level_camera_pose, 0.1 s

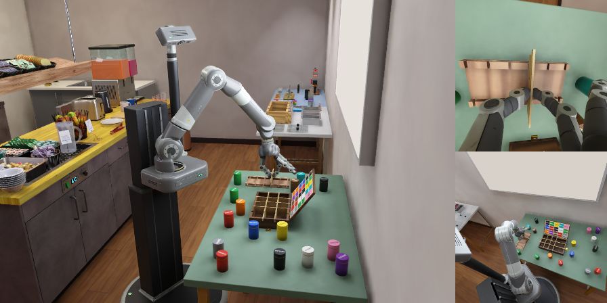R 219 805 1940, 13 99 -2, 97 -13 -19, 0, tips 0 -13 176, 30 118 163, 0 9 179, -30 124 158. Base. Camera 864, -1 33 95, 100 3 0
R555701735513599498597487481000t500500500i500500500m500500500r500500500 B500500500

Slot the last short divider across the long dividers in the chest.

R554692731512599498598488486000t500521489i500495504m500468481r500491508
